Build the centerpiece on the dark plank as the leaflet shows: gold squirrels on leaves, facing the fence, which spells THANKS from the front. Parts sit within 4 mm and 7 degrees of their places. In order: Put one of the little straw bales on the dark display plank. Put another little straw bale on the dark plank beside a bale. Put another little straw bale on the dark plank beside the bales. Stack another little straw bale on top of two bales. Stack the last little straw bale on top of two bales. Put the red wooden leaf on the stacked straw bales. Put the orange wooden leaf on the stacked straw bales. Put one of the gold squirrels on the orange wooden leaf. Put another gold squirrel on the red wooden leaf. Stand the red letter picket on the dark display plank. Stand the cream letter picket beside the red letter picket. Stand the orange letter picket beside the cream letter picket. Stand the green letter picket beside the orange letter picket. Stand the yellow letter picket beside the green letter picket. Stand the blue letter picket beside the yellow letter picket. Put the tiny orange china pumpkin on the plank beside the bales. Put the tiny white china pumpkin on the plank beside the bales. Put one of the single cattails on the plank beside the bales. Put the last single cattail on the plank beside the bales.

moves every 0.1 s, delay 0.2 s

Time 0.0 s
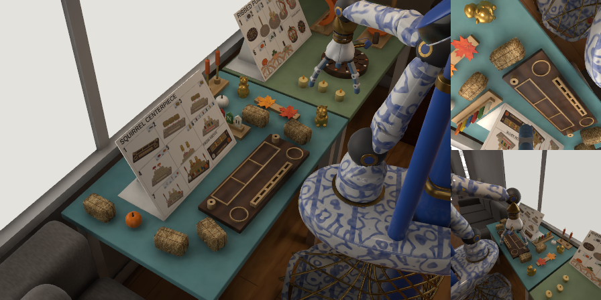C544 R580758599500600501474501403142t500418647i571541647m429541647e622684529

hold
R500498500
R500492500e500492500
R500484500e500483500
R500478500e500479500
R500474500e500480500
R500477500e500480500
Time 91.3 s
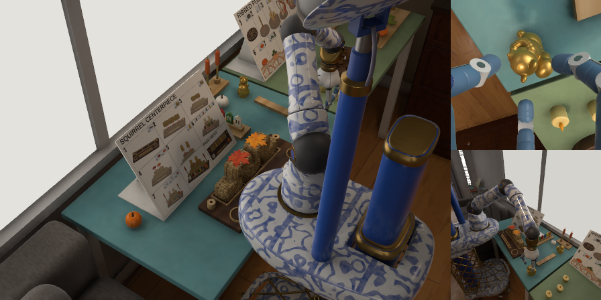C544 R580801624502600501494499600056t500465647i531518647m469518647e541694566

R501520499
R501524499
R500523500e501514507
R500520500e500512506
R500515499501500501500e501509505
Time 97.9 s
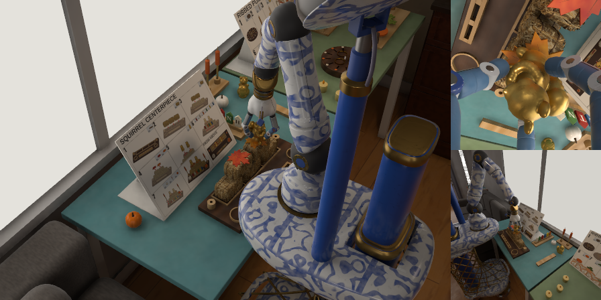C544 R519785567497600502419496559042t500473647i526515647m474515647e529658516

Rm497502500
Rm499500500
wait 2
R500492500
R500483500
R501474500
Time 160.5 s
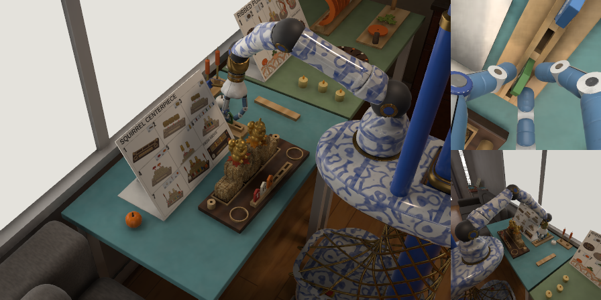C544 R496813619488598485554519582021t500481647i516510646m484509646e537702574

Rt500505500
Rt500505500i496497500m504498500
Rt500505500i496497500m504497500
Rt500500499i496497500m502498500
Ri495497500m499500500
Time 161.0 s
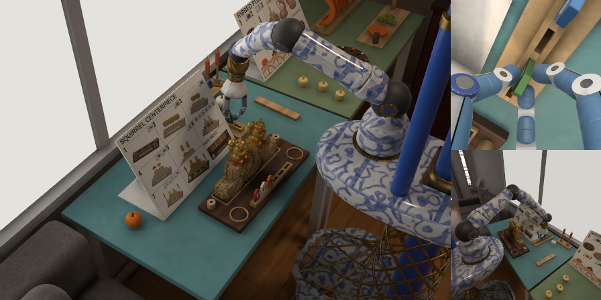C544 R496813619488598485554519582012t500487647i512508647m488507647e537702574

Rt500500499i495496499m499500499
Ri495496499
Rt500502499i497497498m503498499
Rt500508496i492494494m510494495
Rt500513493i487491490m515491491
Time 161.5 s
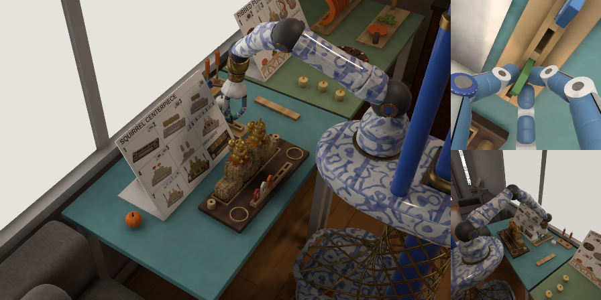C544 R496813619488598485555519582009t500485647i507505647m489507646e537702574

R500499500t500513493i485490489m515491490
R500496500m513492492
R500492500m512492492
R500488500
R500486500
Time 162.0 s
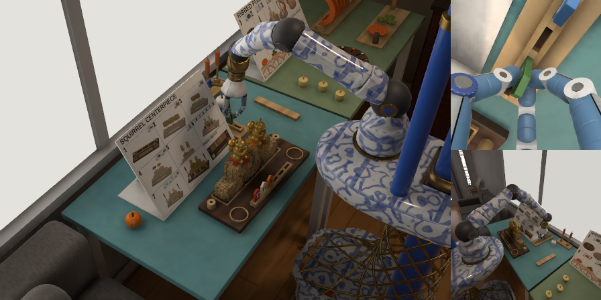C544 R496811619488598485554519582003t500487646i505505645m493505644e537701573

R500487500
R500490500
R500494500
hold
hold
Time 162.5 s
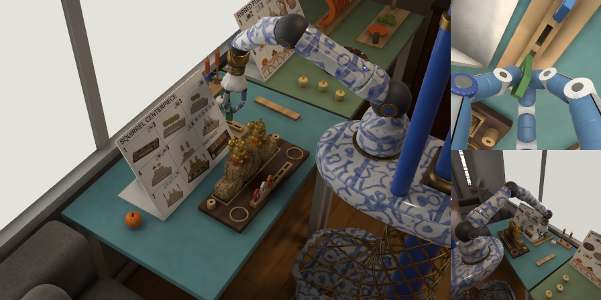C544 R496805619488598485555519582003t500487646i505505645m493505644e538697572

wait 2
R504496505
R507490510
R507482510
R506474506
R506467500500499500500
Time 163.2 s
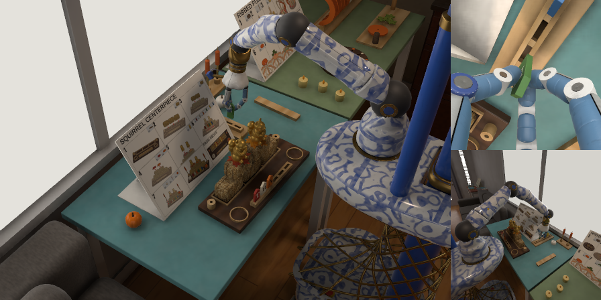C544 R498802622488598485555519581003t500487646i505505645m493505644e540695573

R507462495500497500500e510479487
R511458490501495499500
R515457485501492499500
R522460479502487500500
R528465473503483500500
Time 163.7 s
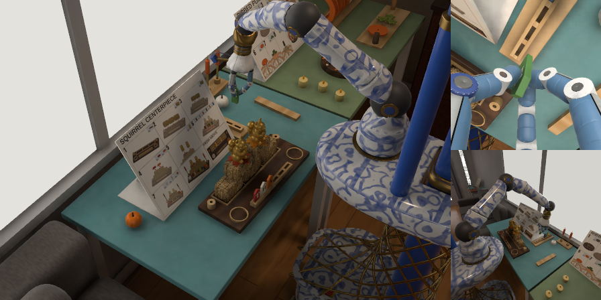C544 R503782620489598485550518585003t500487646i505505645m493505644e548681566

R531473467503479500500
R532481464503475499500
R531487460503471499500
R528493456503468499500
R524497453503467499500
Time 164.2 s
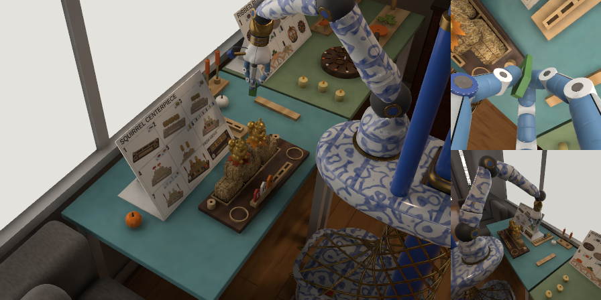C544 R519767603493599488514513598003t500487646i505505645m493505644e569663554

R519500452503467498500
R514504450502467498500
R510508449501468498500
R506514450501471498500
R502520452501475498500
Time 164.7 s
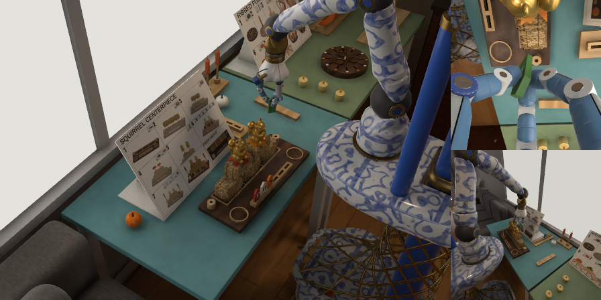C544 R529767577500600492454508588003t500487646i505505645m493505644e585656547

R500529457500480499500
R500536463499484499500
R500542471499489499500e467513484
R499546479499493500500e462517486
R499546487499496501500
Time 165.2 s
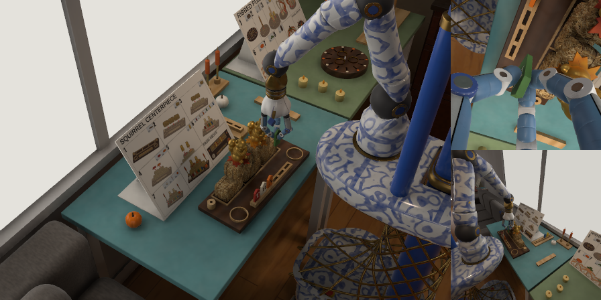C544 R530783553506600495423508563003t500487646i505505645m493505644e575660540

R500542494499498501500
R500532498
R500521500
R500510500
hold
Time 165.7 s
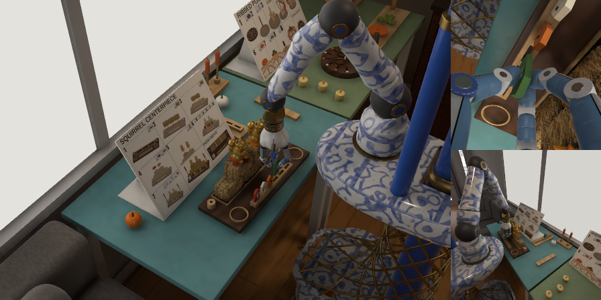C544 R530805548507600495419509558003t500487646i505505645m493505644e558670538

R500500500
hold
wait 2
R500502501501500501500
R500504501502500501500
R501503500
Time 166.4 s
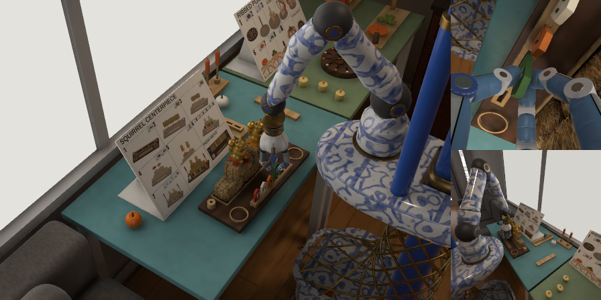C544 R530806548506600495419508558003t500487646i505505645m493505644e558670539

R501503499
R500504500
R499505500
R500505500
R501505500
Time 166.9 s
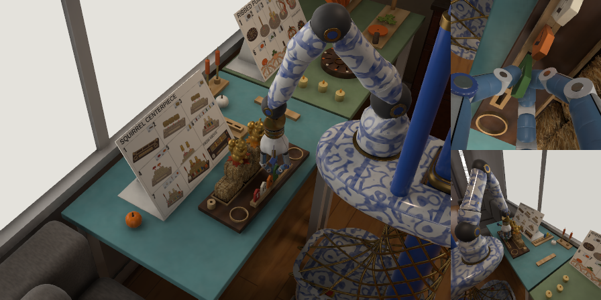C544 R530809548506600496419507558003t500487646i505505645m493505644e556671538

R500504501
hold
hold
hold
R500502499
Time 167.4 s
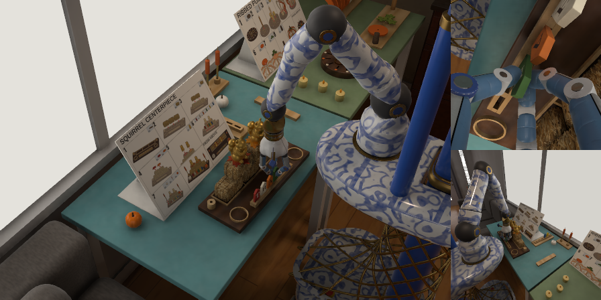C544 R530811548506600496419507558003t500487646i505505645m493505644e554673539

R501505499501499501500
R500505500
R500502500500500500500t500509496i490493493m509494494
Rt500503499i497497498m503498498
Rt500499500i501500500m499500500
Rt500499500i501501500m499501500
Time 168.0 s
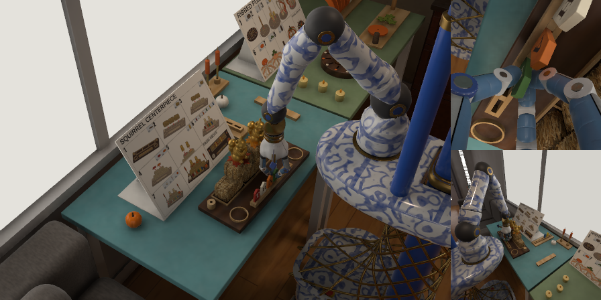C544 R530812548505600497419506558003t500487646i505505645m493505644e553674539

Rt500498500i502501500m498501500
hold
hold
hold
hold
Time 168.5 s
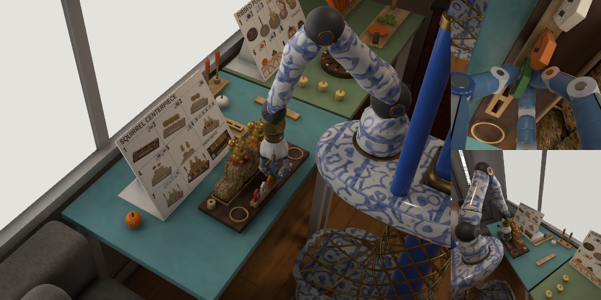C544 R530812548505600497419506558009t500484646i507506645m491506645e553674539

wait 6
Rt500497500i505502500m496502500
Rt500496500i508503501m494503501
Ri508503501
Rt500499500i506502501m495502502
hold
hold
R500492500
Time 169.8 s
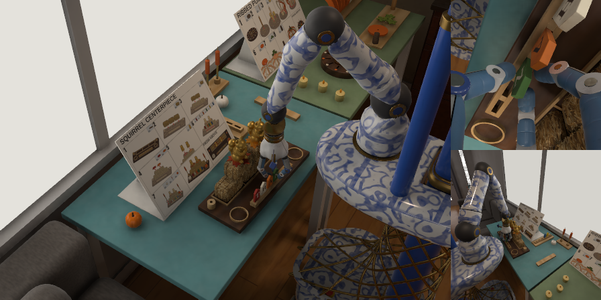C544 R530812548505600497419506558022t500480646i516510646m484510646e553674539

R500485500t500499500i501501500m498501500
R501481500
R501478501500501500500
R500470502500502500500i501500500
R499462504500504501500
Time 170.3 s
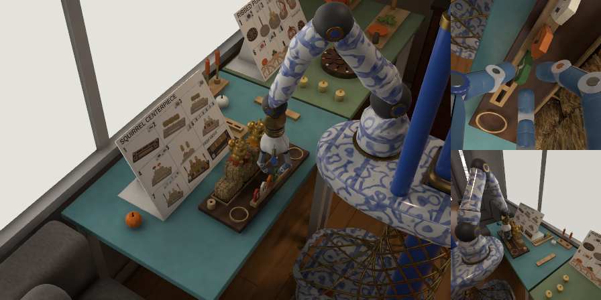C544 R530804548504600497419506558025t500479646i517510646m482510647e560668538

R498455508501508502500
R497451513501512502500
R495452519500515502500
R493455525500517503500
R490459531500519503500
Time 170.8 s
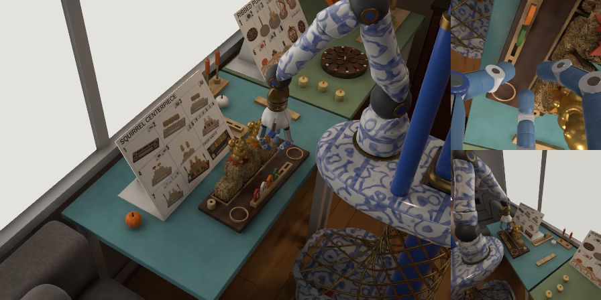C544 R529780553499600496430503572025t500479646i518510647m482511647e582657541

R487464536500519503500
R483473541500518503500
R481481545499518502500
R479490547499517501500
R477498547500517501500e465512500
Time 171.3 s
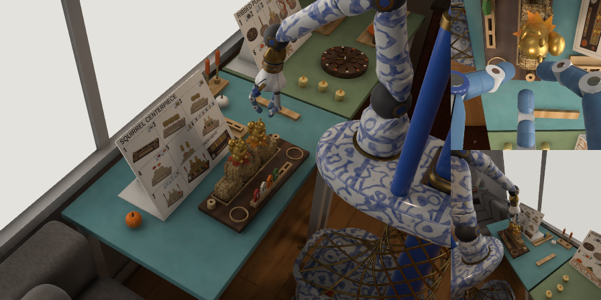C544 R521762574492600496460501591025t500479646i518510647m482511647e587655546

R476504547500517501500e460516503
R476508546500516502500e459518509
R476512546500516502500
R476514546499516502500
R477516545499515502500
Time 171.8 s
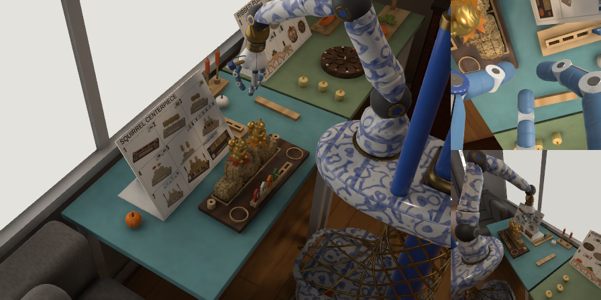C544 R508764600490599497490502600025t500479646i518510647m482511647e565665550

R477517545498514502500
R477518544498514502500
R476521543498515503500
R474523540499517502500
R471525535500518501500
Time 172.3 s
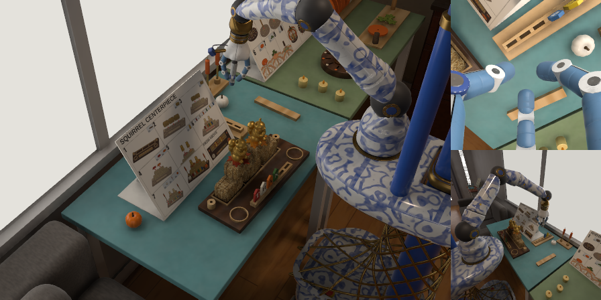C544 R495774624487599496518507598025t500479646i518510647m482511647e547682566

R469530528501519501500
R470534521502520501500
R476535513502516500500
R483534506502511500500
R486529498502506501500
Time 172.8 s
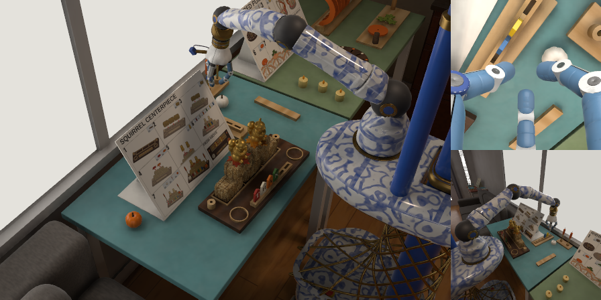C544 R480790639487599501550505586025t500479646i518510647m482511647e536705577

R488523490501503502500
R490515487
R492509488e494506490
R495504493e496504492
R498501497e499501497
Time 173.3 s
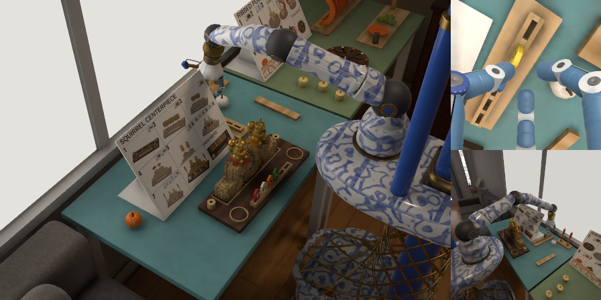C544 R474801635486599503555505583025t500479646i518510647m482511647e533713575

Re500499500
R500499500
hold
hold
R500506500
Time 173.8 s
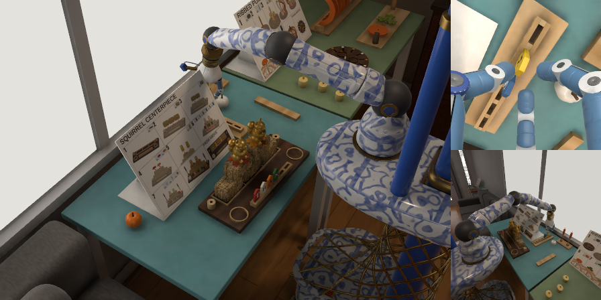C544 R473802634486599503555505583025t500479646i518510647m482511647e532713574

R500513499500501499500
R499518500
R500520500501501500500
R501517500
R500512499
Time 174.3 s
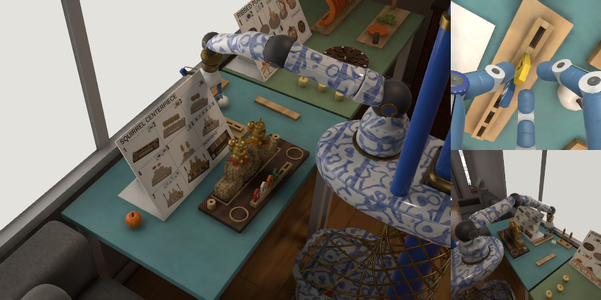C544 R473810634487599504556504583025t500479646i518510647m482511647e531717575

R500506500
R500502500
hold
Rt500502500i498499500m502499500
Rt500504500i496498500m504497500
hold
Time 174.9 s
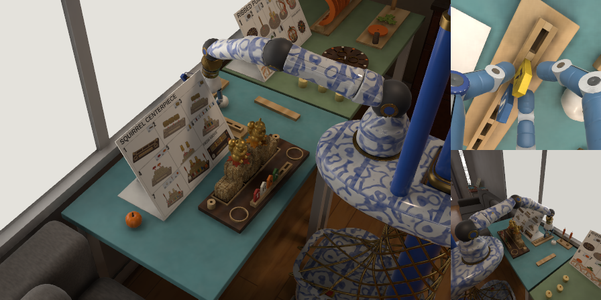C544 R473812634487599504556504583025t500480646i518510647m482511647e531719575

Rt500504500i496498500m504497500
Rt500504500i496497500m505498500
Rt500504500i496497500m505498500
Rt500504500i496497500m505498500
Rt500499500i497499500m505497500
